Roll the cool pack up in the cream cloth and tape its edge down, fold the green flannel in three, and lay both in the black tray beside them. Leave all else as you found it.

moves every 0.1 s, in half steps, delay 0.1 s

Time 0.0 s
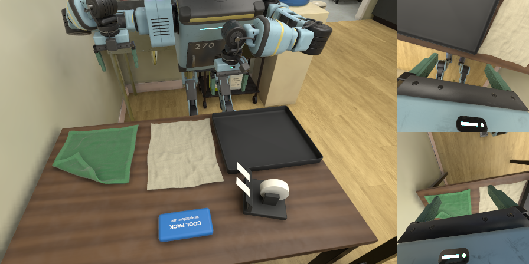C544 R422598437500600499598500519110e369571487 L524617428500600500402500481110e598574446

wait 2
L500502500
R500502500e499492504 Le501496503
Re501486506
Re499482509 Le501490503
Re499482509 Le501490503
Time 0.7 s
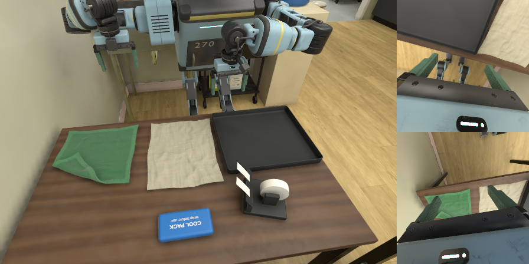C544 R422598437500600499598500519110e369569488 L524618428500600500402500481110e598573446

Re499478509 Le501488506
Re498474510 L500502500e501486506
Re498470510 Le501484506
Re499470509 Le501484506
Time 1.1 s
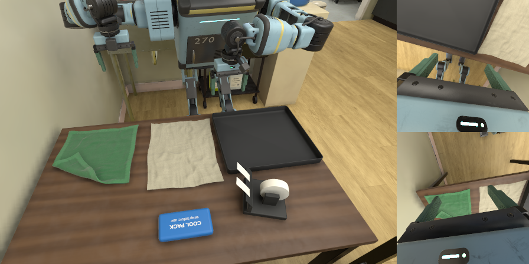C544 R422598437500600499598500519110e369563490 L524618428500600500402500481110e598570447

R500502500e499468509 L500502500e500482507
Re499464509 Le500480507
Re498464506 Le500480507
Re498466506 Le499480509
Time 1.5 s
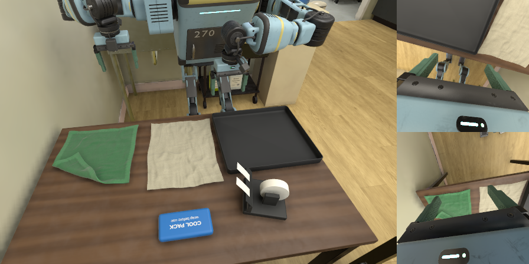C544 R422598437500600499598500519110e369555492 L524618428500600501402500481110e598565449

Re498462506 Le499478509
Re499462504 L502502501e496478509
Re499464502 Le496476509
Re500466500 L499502502e495476511
